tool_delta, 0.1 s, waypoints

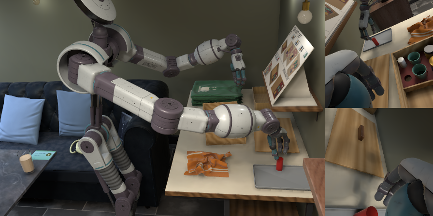R 470 922 1294, 13 98 -12, 65 1 76, 43, tips 21 26 153, 30 90 154, 6 90 154. L 387 771 1854, 0 100 0, -20 0 98, 30, tips 21 -33 153, 30 -83 155, 6 -83 155. Base. Camera 1025, -4 44 90, 100 9 0

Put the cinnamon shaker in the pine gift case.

R503500515500500500501t500500500i500500500m500500500 L499501501500500498499t500500500i500500500m500501500 B500500500
